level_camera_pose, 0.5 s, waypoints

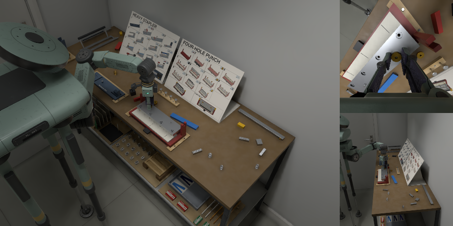R -107 1122 1112, 1 100 0, 3 0 100, 25. Base. Camera 1201, 0 73 68, 100 0 0
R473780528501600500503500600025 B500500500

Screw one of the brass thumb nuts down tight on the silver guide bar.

R473780528500600500508500600035 B500501500
